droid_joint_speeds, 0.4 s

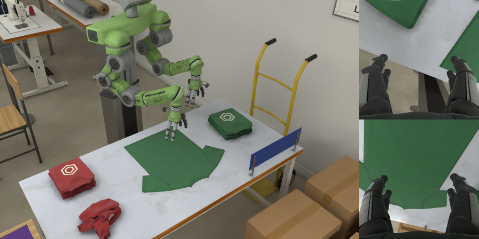R joints -2 -38 88 66 113 156 25, 421 -185 151, 0 0 -100, 0 100 0, 126, tips 18 -74 147, 18 74 147, -18 74 147, -18 -74 147. L joints -11 -54 93 79 105 165 -153, 361 143 170, 0 0 -100, 1 -100 0, 126, tips 18 74 147, 18 -74 147, -18 -74 147, -18 74 147. Torso joints 729. Base. Camera 1240 -1530 1322, -42 71 -57, 86 51 -1

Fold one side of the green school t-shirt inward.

[-0.07, 0.27, -0.12, -0.16, 0.01, -0.01, 0.06, 0.19, 0.000, 0.033, 0.001, 0.000, -0.039, 0.001, 0.000, -0.039, 0.001, 0.000, 0.039, 0.001, -0.12, -0.01, -0.08, 0.09, -0.03, 0.02, 0.64, 0.19, 0.000, -0.034, 0.001, 0.000, 0.040, 0.001, 0.000, 0.040, 0.001, 0.000, -0.040, 0.001, 0.000, 0.000, 0.000, 0.000]
